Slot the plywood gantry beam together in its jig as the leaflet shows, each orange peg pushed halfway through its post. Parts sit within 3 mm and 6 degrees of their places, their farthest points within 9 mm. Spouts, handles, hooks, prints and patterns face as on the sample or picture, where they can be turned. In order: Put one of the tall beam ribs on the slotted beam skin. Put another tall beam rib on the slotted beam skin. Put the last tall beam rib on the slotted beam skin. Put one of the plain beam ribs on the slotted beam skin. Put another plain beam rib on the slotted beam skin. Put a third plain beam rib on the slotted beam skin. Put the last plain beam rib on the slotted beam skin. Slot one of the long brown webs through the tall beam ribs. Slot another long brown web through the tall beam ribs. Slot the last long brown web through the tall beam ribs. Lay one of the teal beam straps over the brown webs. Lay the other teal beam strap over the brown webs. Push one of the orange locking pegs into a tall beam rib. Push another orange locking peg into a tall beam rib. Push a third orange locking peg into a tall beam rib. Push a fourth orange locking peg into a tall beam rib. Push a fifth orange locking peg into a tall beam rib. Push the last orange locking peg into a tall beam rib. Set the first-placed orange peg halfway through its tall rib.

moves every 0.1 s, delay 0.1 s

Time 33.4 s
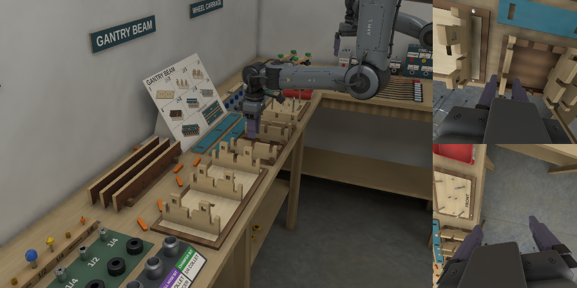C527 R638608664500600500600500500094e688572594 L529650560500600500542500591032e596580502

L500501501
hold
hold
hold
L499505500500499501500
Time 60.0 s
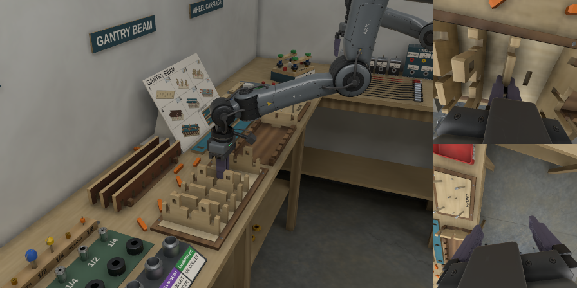C527 R638608664500600500600500500094e688572594 L501663513500600500541500591011e587580509

L500500501500500500500
L500500501500500499500
hold
hold
L500500501500500499521
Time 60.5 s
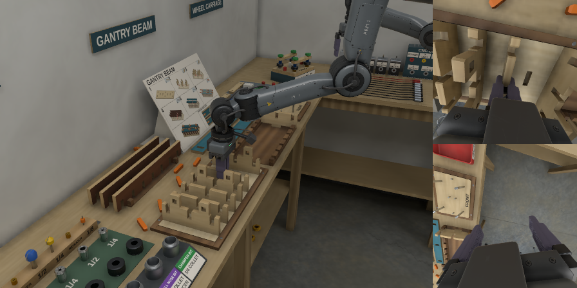C527 R638608664500600500600500500094e688572594 L501663513500600500541500591011e587580509

hold
hold
hold
hold
hold
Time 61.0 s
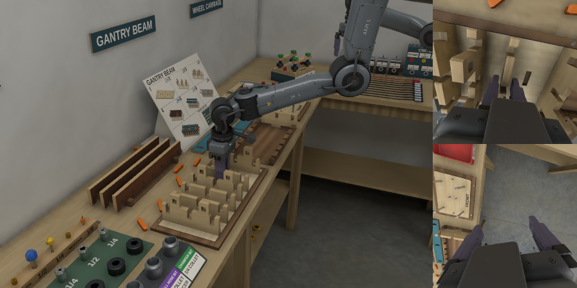C527 R638608664500600500600500500094e688572594 L501663514500600500541500591032e587580509

L500500499500500500500
hold
hold
L500492500
L501481501
